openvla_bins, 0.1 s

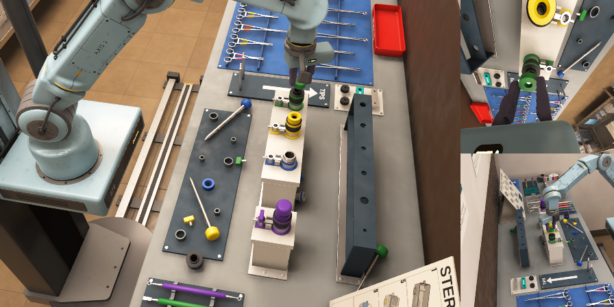R 153 -174 1056, -1 64 76, -97 17 -15, 28. Base. Camera 917, 0 -63 -77

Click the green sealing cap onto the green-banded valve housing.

127 129 130 129 129 128 5 128 128 128
